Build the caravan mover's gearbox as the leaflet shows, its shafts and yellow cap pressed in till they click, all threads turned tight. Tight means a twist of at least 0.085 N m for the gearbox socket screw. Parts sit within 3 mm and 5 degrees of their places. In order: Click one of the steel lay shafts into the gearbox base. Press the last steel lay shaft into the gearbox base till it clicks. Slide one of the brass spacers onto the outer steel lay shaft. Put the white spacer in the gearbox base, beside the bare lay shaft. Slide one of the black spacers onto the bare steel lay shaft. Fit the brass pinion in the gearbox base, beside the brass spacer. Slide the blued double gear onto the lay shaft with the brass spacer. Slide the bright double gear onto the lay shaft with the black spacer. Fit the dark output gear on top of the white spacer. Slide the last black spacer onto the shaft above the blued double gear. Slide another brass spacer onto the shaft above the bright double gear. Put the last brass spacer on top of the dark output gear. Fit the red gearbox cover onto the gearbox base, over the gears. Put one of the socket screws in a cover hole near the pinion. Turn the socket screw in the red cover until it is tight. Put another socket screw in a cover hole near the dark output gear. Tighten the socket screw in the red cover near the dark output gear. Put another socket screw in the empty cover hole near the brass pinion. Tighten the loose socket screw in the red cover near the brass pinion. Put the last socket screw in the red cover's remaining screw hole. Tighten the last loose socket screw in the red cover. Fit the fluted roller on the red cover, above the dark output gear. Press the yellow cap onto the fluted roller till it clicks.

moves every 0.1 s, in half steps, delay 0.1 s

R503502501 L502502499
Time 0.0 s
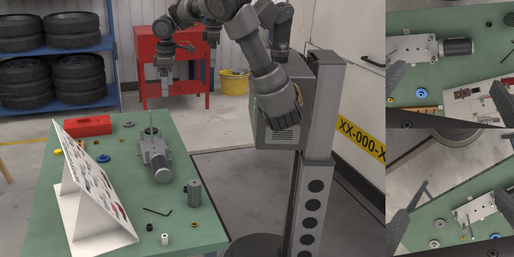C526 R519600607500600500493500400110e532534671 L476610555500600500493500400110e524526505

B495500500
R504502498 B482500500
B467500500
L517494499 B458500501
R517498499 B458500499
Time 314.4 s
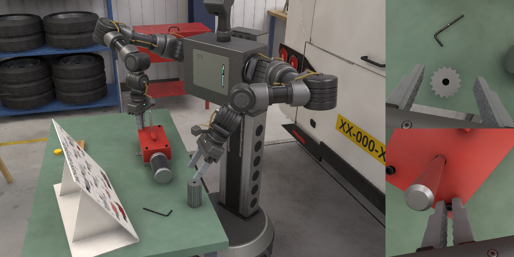C526 R441676612500600500444500417008e406579655 L498663503449585488477500597064e595595511

R502502499500614500500
R502502499500600500510
R502500499498520501509
R502500499498436501500e504494498
R501502502501394502500
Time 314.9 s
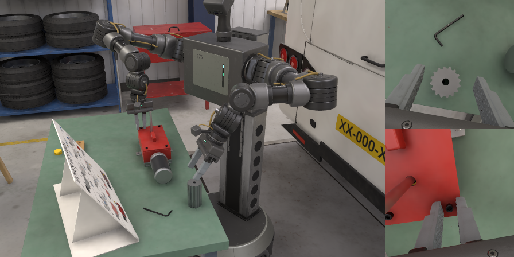C526 R441675612500600499407500463017e405581655 L498663503449585488476500597064e595595511

R502502504501386502500
R502500504500386500500
R501500502500388500500e502494499
R501502502500388500500
R503502501500402500483
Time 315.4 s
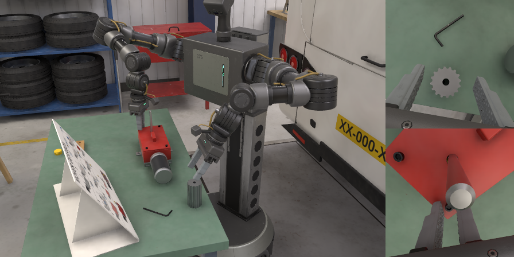C526 R441676612500600500485500401017e406578654 L498663503449585488476500597064e595595511

R503500501500480500500
R501500502500564500500e498504501
R502502504500604500500
R503502501500612500500
R503502501500612500500e496510500
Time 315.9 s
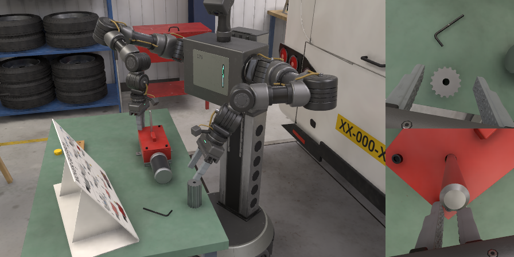C526 R441676612500600500462500407015e406578654 L498663503449585488476500597064e595595511

R500500500500614500500
R501502502500614500500
R501502502498604501509
R501502502498552501500
R501500502500498500500e503496497
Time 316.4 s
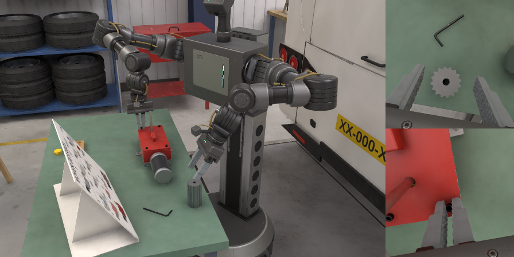C526 R441676612500600500402500478008e405581655 L498663503449585488476500597064e595595511

R503500501500468500500
R503500501500462500500
R503502501500462500500
R501502502500456500500
R501502502500432500500
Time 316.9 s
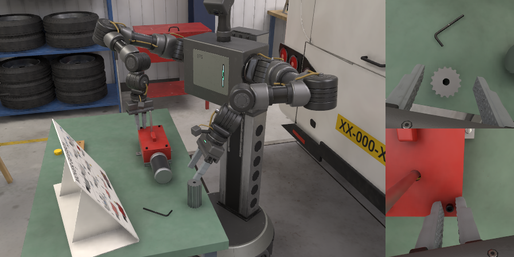C526 R441676612500600500412500452017e406580654 L498663503449585488476500597064e595595511

R501502502500404500500
R503500501498390501500e505492497
R503500501498386501500
R502500504500388500500
R501502502500402500483
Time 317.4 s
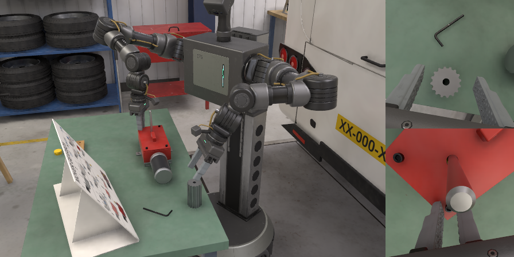C526 R441676612500600500484500401017e407578654 L498663503449585488476500597064e595595511

R501502502500478500500
R501502502500564500500e499504498
R503500501500604500500
R503500501500614500500
R503500501500614500500
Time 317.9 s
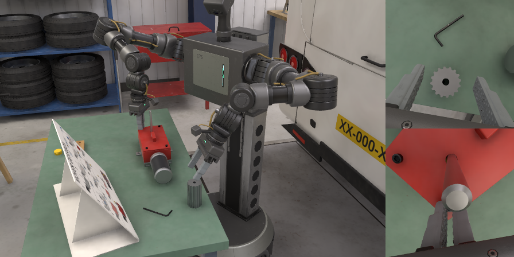C526 R441676612500600500462500407008e406578654 L498663503449585488476500597064e595595511

R503500501500614500500e497508499
R502500499500612500500
R502500499500602500510
R502500499500552500509
R502500499500496500500
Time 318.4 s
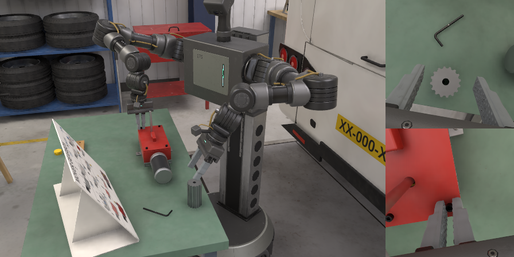C526 R441676612500600500402500478016e405580654 L498663503449585488477500597064e595595511

R501502502500468500500
R502502504500462500500
R502500504500462500500
R501500502500458500500e504494498
R503502501500432500500
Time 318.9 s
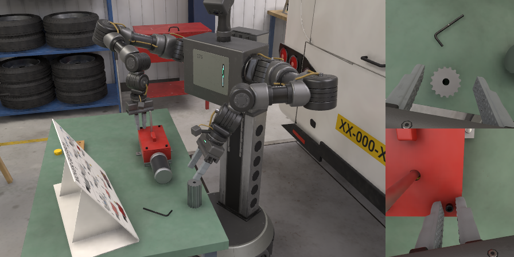C526 R441676612500600500413500452017e405580654 L498663503449585488476500597064e595595511

R503502501500404500500
R503500503500388500500
R501500502500386500500e502494499
R501500502500388500500
R501500502500402500482
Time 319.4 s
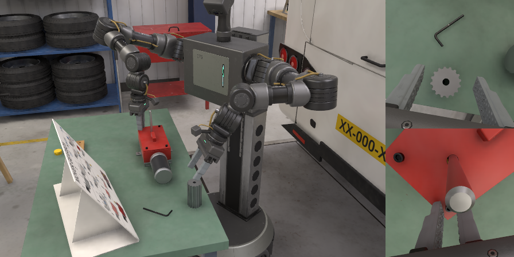C526 R441676612500600500485500401017e407578654 L498663503449585488476500597064e595595511

R503502501500478500500
R503502501500564500500e496502502
R501502502500606500500
R503502501498612501500
R503502501498614501500
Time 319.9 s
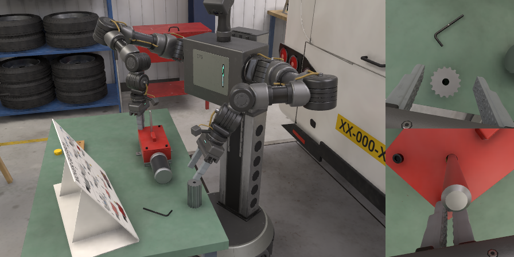C526 R441676612500600500462500407009e407578654 L498663503449585488476500597064e595595511

R503502501500614500500e496510500
R503502501500614500500
R502502499500600500510
R502502499500522500508
R502502499500436500500e500494500
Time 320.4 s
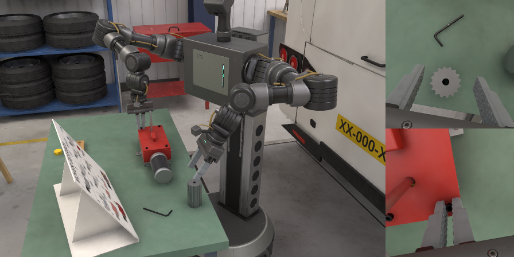C526 R441676612500600500403500475015e406580654 L498663503449585488476500597064e595595511

R501500502500394500500
R502500504500386500500
R502500504499386498500
R501502502499388498500e501494502
R501502502498386501500
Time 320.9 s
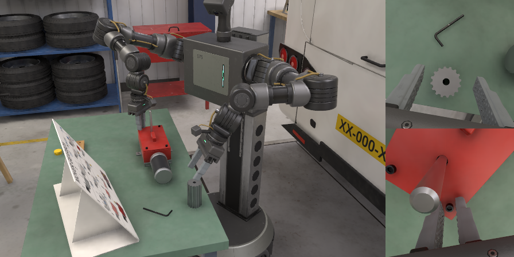C526 R441676612501600500464500407017e406579654 L498663503449585488476500597064e595595511

R503500501498394501500
R503500501500434500500
hold
R501502502500496500500
hold
